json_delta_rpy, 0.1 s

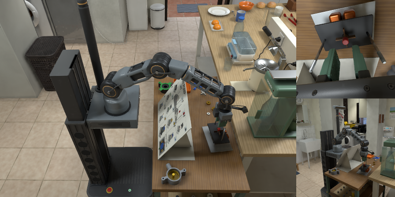R 622 -161 1025, 1 0 -100, 13 -99 0, 27. Base. Camera 301 -969 1964, -4 72 -69, 100 2 -4

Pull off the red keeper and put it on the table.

{"arm": {"position": {"x": 0.5, "y": -0.1, "z": -13.6}}}
